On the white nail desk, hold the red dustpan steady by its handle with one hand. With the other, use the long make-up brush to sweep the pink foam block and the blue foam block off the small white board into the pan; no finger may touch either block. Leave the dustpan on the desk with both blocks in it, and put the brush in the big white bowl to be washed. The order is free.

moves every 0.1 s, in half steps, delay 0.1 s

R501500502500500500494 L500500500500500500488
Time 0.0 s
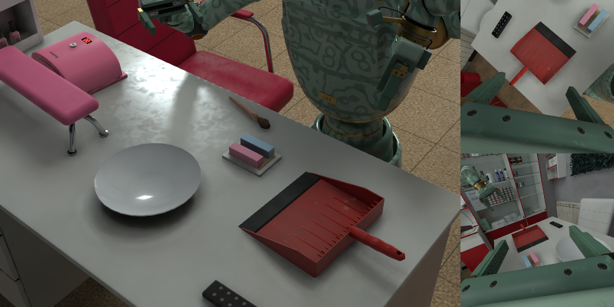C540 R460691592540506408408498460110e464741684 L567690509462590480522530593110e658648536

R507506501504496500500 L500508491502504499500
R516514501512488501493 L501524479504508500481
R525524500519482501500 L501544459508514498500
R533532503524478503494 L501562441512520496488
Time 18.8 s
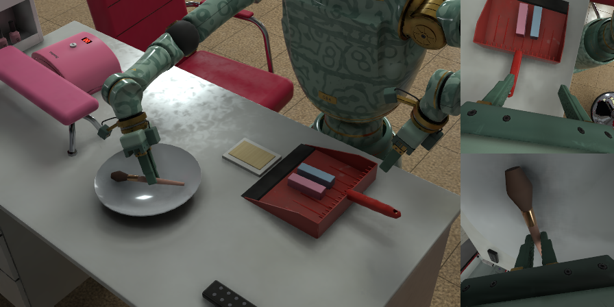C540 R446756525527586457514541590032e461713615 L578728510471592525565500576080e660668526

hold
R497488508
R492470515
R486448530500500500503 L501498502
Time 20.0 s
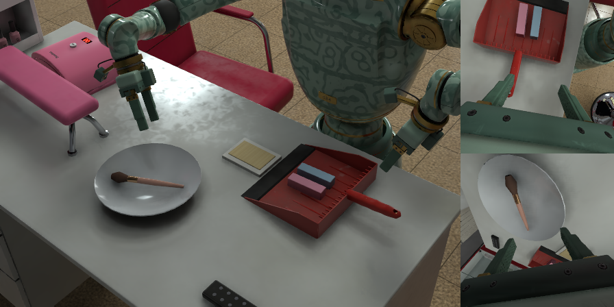C540 R444729549526586457514541590080e446709639 L579728510471592525565500576080e660668526

R503492510499500498500
hold
hold
hold
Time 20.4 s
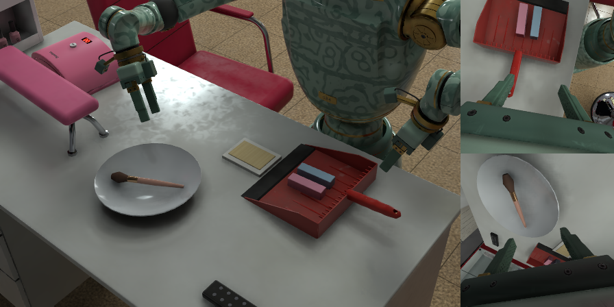C540 R444728551527586457514541590080e446709640 L579728510471592525565500576080e660668526

hold
hold
hold
hold
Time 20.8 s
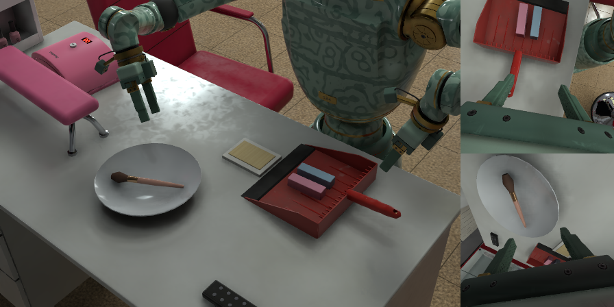C540 R444728551527586457514541590080e446709640 L579728510471592525565500576080e660668526

hold
hold
hold
hold
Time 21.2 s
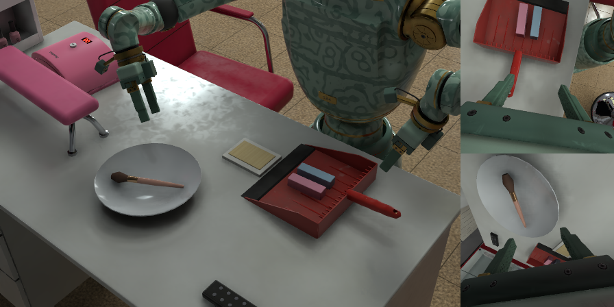C540 R444728551527586457514541590080e446709640 L579728510471592525565500576080e660668526

done
